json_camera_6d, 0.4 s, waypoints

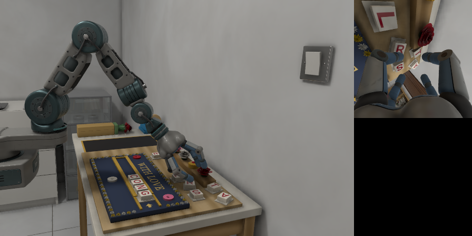R 57 177 1009, 66 75 8, 65 -52 -55, 68, tips 0 -44 157, 43 0 157, 0 43 157, -43 0 157. Camera 484, 3 -97 -22
{"arm": {"position": [0.057, 0.177, 1.009], "rotation": [0.372, -0.412, 0.832, 0.653, -0.521, -0.550], "gripper": 0.068, "thumb": [0.000, -0.044, 0.157], "index": [0.043, 0.000, 0.157], "middle": [0.000, 0.043, 0.157], "ring": [-0.043, 0.000, 0.157]}}

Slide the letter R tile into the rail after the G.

{"arm": {"position": [0.069, 0.192, 1.018], "rotation": [0.372, -0.412, 0.831, 0.652, -0.521, -0.551], "gripper": 0.069, "thumb": [0.000, -0.044, 0.157], "index": [0.043, 0.000, 0.157], "middle": [0.000, 0.043, 0.157], "ring": [-0.044, 0.000, 0.158]}}
